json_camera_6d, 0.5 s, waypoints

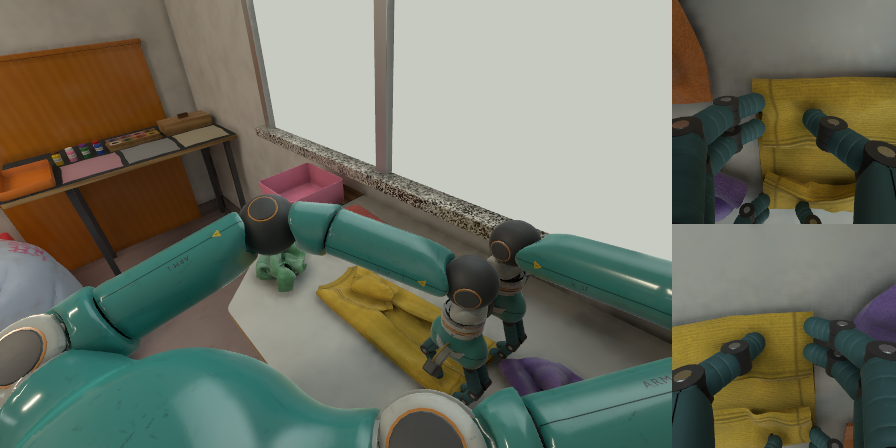R 292 222 652, 7 82 57, 63 40 -66, 30, tips 0 -24 146, 12 23 147, -12 23 147. L 197 271 582, 7 83 56, -64 -39 66, 29, tips 0 23 145, 12 -23 146, -12 -23 147. Base. Camera 598, -8 -83 -56
{"right": {"position": [0.292, 0.222, 0.652], "rotation": [0.773, -0.405, 0.489, 0.631, 0.404, -0.663], "gripper": 0.030, "thumb": [0.000, -0.024, 0.146], "index": [0.012, 0.023, 0.147], "middle": [-0.012, 0.023, 0.147]}, "left": {"position": [0.197, 0.271, 0.582], "rotation": [-0.767, 0.406, -0.497, -0.638, -0.392, 0.663], "gripper": 0.029, "thumb": [0.000, 0.023, 0.145], "index": [0.012, -0.023, 0.146], "middle": [-0.012, -0.023, 0.147]}, "base": [0.000, 0.000, 0.000]}

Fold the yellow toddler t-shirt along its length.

{"right": {"position": [0.288, 0.225, 0.650], "rotation": [0.774, -0.399, 0.492, 0.631, 0.407, -0.661], "gripper": 0.030, "thumb": [0.000, -0.024, 0.145], "index": [0.012, 0.024, 0.146], "middle": [-0.012, 0.023, 0.147]}, "left": {"position": [0.198, 0.274, 0.585], "rotation": [-0.767, 0.406, -0.497, -0.638, -0.393, 0.663], "gripper": 0.029, "thumb": [0.000, 0.023, 0.145], "index": [0.012, -0.023, 0.146], "middle": [-0.012, -0.023, 0.147]}, "base": [0.000, 0.000, 0.000]}
